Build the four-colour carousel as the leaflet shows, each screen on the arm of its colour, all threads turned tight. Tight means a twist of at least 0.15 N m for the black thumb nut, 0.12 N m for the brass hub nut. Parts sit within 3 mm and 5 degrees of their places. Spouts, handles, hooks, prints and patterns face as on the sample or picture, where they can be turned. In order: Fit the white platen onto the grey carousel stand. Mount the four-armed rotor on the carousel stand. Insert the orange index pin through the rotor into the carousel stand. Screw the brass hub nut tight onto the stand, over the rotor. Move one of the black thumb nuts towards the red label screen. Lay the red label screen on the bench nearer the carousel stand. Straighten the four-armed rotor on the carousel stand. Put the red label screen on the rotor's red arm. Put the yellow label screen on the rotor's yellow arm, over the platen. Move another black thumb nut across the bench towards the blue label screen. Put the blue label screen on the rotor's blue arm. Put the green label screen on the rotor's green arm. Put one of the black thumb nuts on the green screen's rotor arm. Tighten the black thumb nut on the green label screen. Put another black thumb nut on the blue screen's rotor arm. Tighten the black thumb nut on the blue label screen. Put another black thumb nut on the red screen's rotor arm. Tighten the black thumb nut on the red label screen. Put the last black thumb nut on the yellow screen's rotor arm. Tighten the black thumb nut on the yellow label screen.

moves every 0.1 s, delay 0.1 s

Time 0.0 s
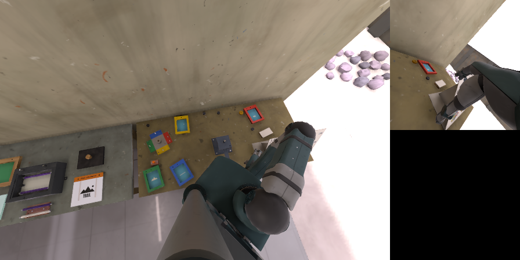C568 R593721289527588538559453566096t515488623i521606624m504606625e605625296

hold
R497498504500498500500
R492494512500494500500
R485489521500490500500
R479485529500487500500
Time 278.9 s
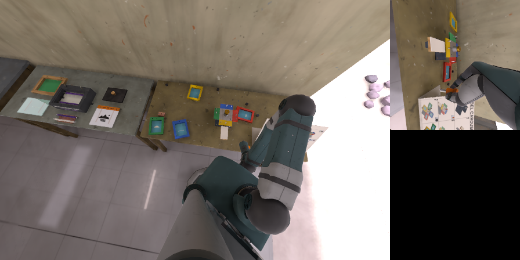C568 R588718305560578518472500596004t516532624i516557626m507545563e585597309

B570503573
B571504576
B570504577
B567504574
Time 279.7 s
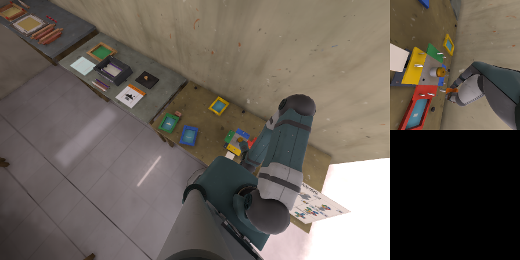C568 R588718305560578518472500596004t516532624i516557626m507545563e585597308

B545502550
B538502540
Rt502518494i504481492 B530501533
B522501524
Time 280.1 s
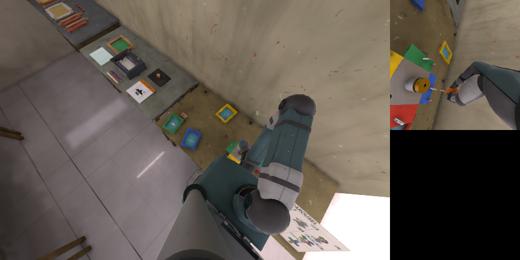C568 R588718304560578518472500596004t516532624i516557626m507545563e585597308

B514500514
R500500498t504518494i495481491 B506500507
Rt508517495i493481491
hold
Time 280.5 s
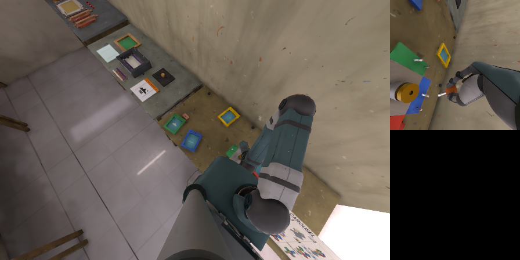C568 R588718304560578517472500596001t511534623i525554626m507545563e585597308

Rt511519494i503483493
Rt506515496i502489496
Rt501511497i501494498m500500499
Rt498510497i499492497
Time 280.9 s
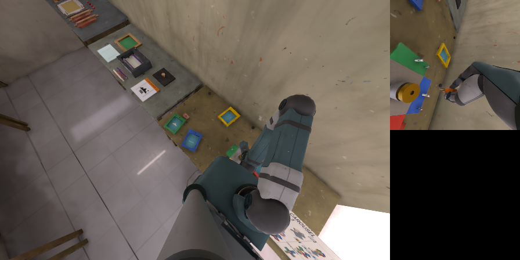C568 R589718304561578518472500596005t520531625i518556626m507545563e586597308

hold
Ri501491497
hold
R500500498
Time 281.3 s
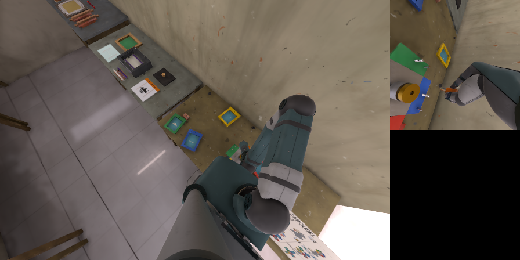C568 R589718304561578518472500596005t518531624i516557626m507545562e586597308

R498501491500501500500
R496503481
R495505472500502499500t499508498
R494506466500503499500
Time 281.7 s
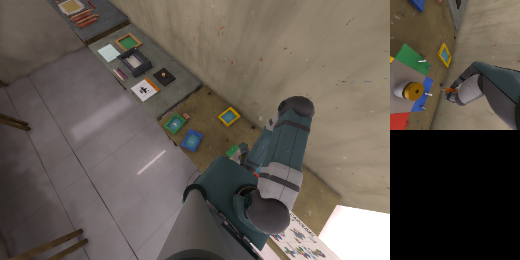C568 R587719299561578517473500596005t518531624i516557626m507545562e588604308

R494508463499504500500
R494510465499504499500
R495513472500503499500
R496516480500502499500
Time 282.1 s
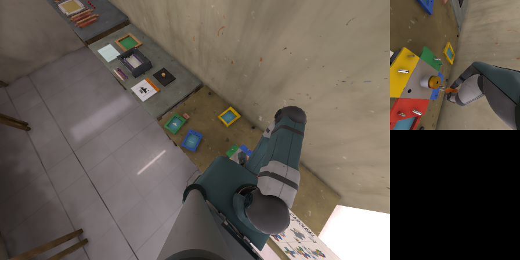C568 R585722285562577513478501597005t517531625i516557626m507545562e591615307

R498520487t499510498i501490497
R499522492499501500500
R500521496i502489496
R500518498t500510497
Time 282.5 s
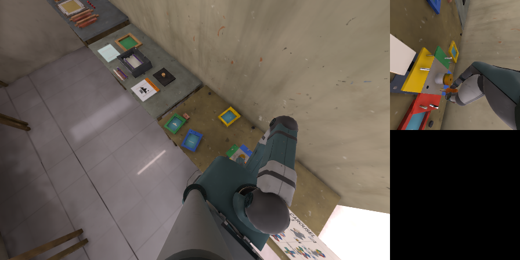C568 R584730279563577512480502598005t516531625i516557626m507545562e593628304

R500516499
R500513500t501511496
R500507500
Rt501512497i502489496
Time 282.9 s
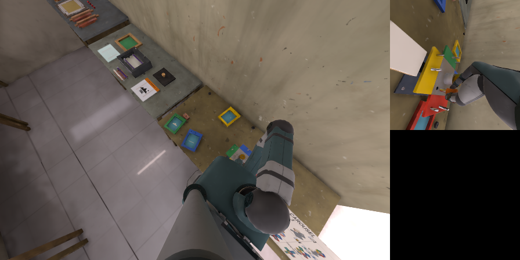C568 R584737278563577511480502598005t516531625i516556626m507545562e592634303

hold
Ri502488496
R500500500
R500502500t501513496
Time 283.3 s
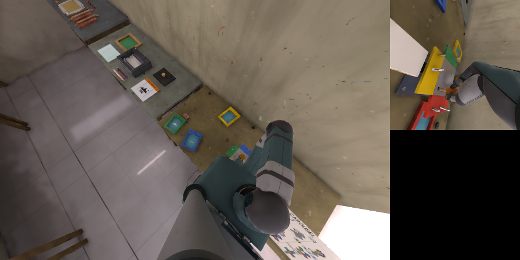C568 R584738278563577511480502598005t516531625i516556626m507545562e592635303

R500505500i502487495
R500506500501501501500
R500505500i502486495
R500503500t501514496
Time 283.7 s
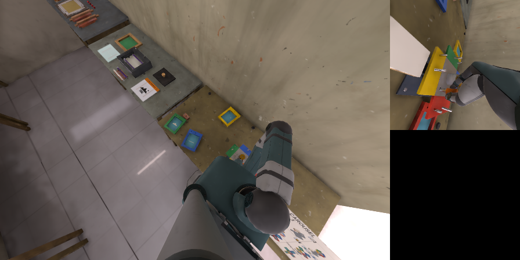C568 R584739278563577511481502598005t516531624i517556626m507545562e592636302

hold
hold
R500500500
R500502500
R500505500
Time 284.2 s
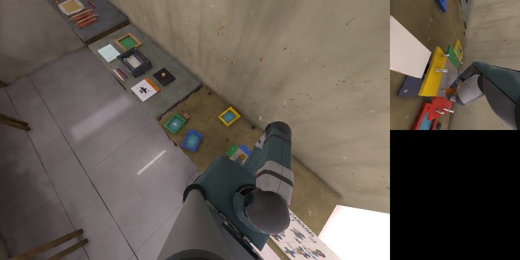C568 R584741279563577511481501598005t516531624i516557626m507545562e592637302

R500506500
R500506500
R500505500
R500505500
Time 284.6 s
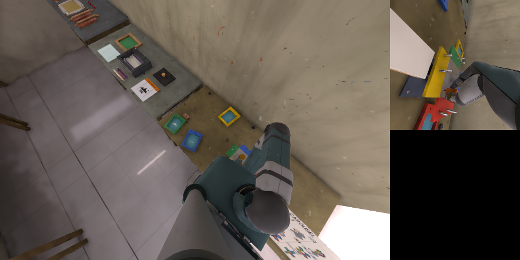C568 R584743279563577511481501598005t516531624i516557626m507545562e592638302

R500505500
hold
R500501500
hold
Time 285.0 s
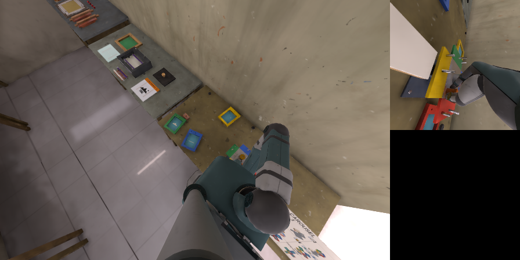C568 R584744279563577511481501598005t516531624i516557626m507545562e591640301

hold
Rt500507498i501493497
Rt501500500i500499500
Rt500498500i500502500
Rt500496500i500504500
Rt500490500i500513499m500500502
Rt499490499i499514499m500499507
Rt499496500i499509500m500499505
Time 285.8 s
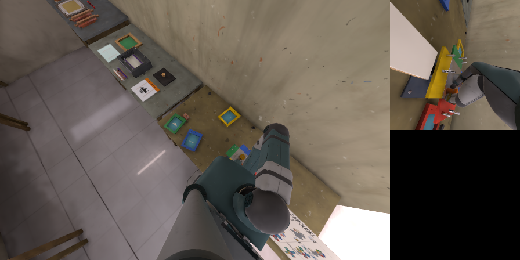C568 R584745279562577511481501598016t516524625i516565626m507545563e591640301

Rt499501500m499500506
Rm499500506
R501500499t500502500i500499500
R500495498m500499504
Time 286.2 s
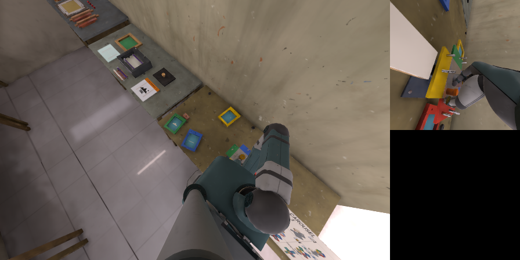C568 R584745279562577511481501598020t515523625i515571626m506544570e591640301

R497486498m500500502
R496482499500499500500
R496483499500498500500
R497488499
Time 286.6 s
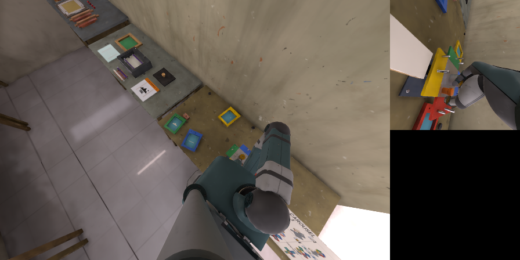C568 R583740278562577512480501598019t515523624i516570626m506544574e591637302

R499494500
hold
hold
R501490500t500499500i500501500
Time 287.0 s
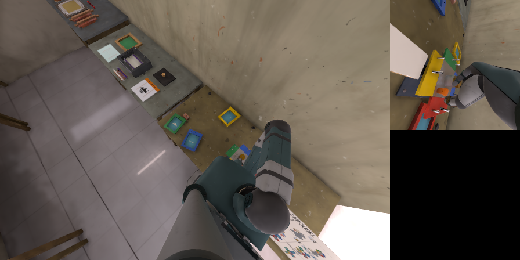C568 R582737278562577512479501598019t515523624i516570626m506544574e591635303

R504479503502502500500
R514476510505506501500
R524477517509511501500
R531481520511513501500
